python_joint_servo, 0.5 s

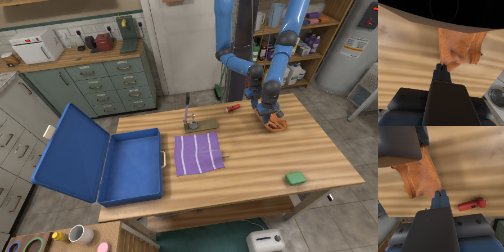R joints -15 -1 106 6 -97 16, 437 -99 103, 10 14 -99, 0 -99 -14, 3. L joints -34 42 40 -6 -87 -145, 560 -84 102, 0 13 -99, 0 99 13, 3. Torso joints 839. Base. Camera 1151 -527 837, -66 3 -75, 14 99 -8
right.servo_j([-0.255, -0.025, 1.850, 0.107, -1.689, 0.279])
right.gripper.move(0.003)
left.servo_j([-0.601, 0.741, 0.704, -0.108, -1.525, -2.536])
left.gripper.move(0.003)
torso.move(0.839)
base.move(0.000, 0.000, 0.000)

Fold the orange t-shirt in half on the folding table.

right.servo_j([-0.269, -0.041, 1.928, 0.087, -1.714, 0.299])
right.gripper.move(0.001)
left.servo_j([-0.604, 0.719, 0.797, -0.107, -1.587, -2.539])
left.gripper.move(0.000)
